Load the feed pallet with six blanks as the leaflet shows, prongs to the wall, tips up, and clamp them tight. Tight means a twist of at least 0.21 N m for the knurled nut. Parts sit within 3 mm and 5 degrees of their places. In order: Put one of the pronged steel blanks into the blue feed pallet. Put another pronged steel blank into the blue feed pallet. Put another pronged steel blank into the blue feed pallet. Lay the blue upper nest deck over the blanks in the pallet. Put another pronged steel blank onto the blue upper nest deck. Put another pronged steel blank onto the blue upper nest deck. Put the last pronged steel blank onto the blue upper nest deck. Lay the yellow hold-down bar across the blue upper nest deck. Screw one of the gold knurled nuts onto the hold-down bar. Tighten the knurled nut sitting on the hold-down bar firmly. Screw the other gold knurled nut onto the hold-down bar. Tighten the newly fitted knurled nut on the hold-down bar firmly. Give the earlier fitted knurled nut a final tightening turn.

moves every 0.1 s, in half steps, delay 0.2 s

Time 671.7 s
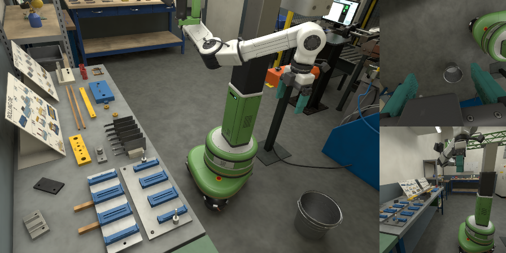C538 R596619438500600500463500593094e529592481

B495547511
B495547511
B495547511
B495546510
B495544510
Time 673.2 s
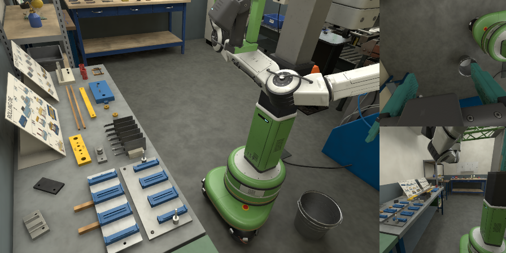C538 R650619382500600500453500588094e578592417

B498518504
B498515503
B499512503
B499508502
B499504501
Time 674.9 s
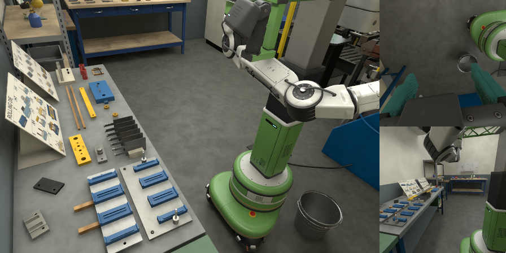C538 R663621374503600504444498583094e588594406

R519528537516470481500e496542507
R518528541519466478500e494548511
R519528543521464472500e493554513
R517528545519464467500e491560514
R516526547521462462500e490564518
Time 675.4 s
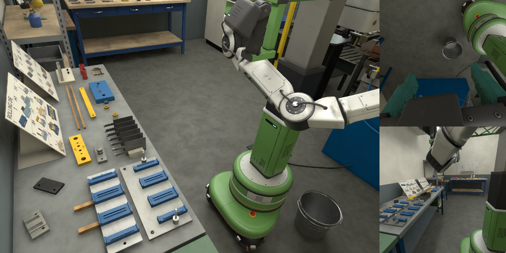C538 R667629383517596523424498565094e588605407

R514524546520462457500e487566522
R509522545519464453500e486572528
R503518542515466448500e484576533
R498518536514468444500e481578539
R493516531511472439500e478576542
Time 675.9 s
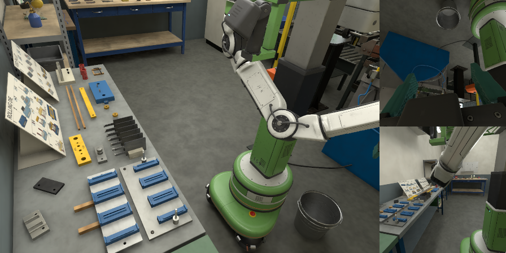C538 R671635395539579548410522537094e585622413

R484514525508478436500e475578548
R475514519502484435500e474578554
R467516511499490432500e471578559
R458518505497496432500e469574565
R449522499492504433500e466570570
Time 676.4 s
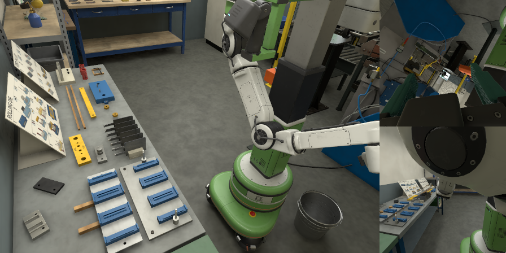C538 R667639402563545563430568521094e579643425

R440526495487510436500e463566574
R428532490483518439500e460562579
R418536490479524444500e459558583
R408540490476528450500e458552587
R402544491473534455500e456546589
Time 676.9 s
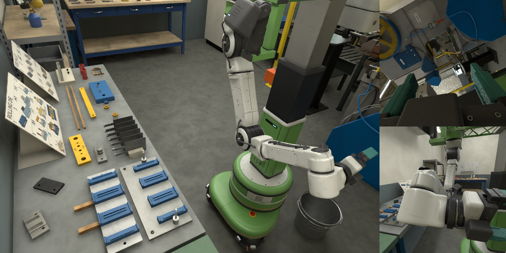C538 R651646401585507553482597515094e569661444

R395546495469538463500e455538593
R387546500466540468500e455530594
R382548505464542476500e455524593
R379548508465544484500
R380544515463542490500
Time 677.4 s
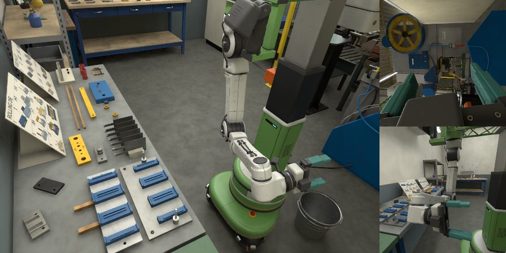C538 R623658399596485524519597486094e557673468

R381538519462540496500
R384534524463540500500e457500585
R387530528466538505500e455496582
R393526532467534509500e459490577
R397520533468530514500e466488570
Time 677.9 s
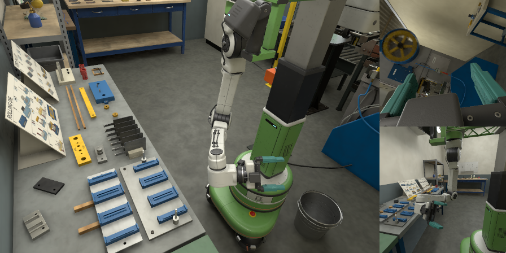C538 R591669404598482491511585448094e546676492

R404514534470528516500e467486565
R415510534472524516500e470484561
R423506532474522515500e474482554
R432502528476518515500e478482546
R439500526480516516500e479484540
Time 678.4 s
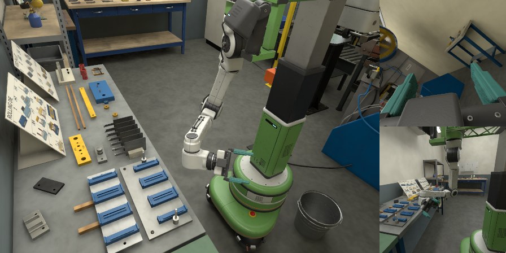C538 R566673413595490470484567427094e536672511

R450500522485512513500e483486533
R459498520487510512500e486488528
R470498516490508510500e489490522
R479498512492504507500e493492515
R489498506495502503500e496496507
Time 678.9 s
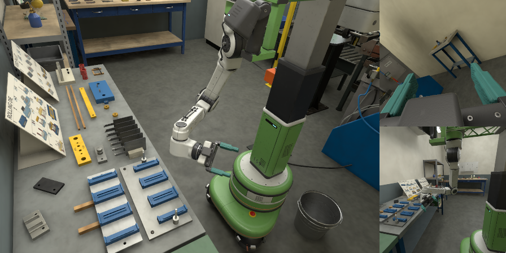C538 R551673419591496459467551421094e531668521

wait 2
R500500500
hold
R498498502500502500500
R473496510507512504500
R440494524517522508500
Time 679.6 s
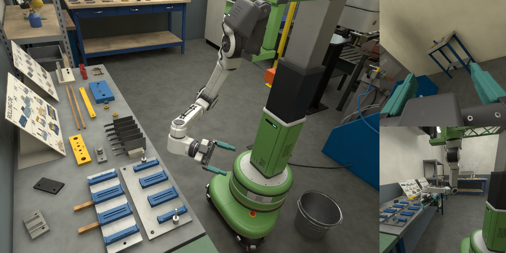C538 R549673420591497458464548420094e530667523

R406494535526534512500
R387492541530542515500e500460574
R377492547533546516500e502456574
R374494550533548516500e506460565
R374496552533548516500e510464556
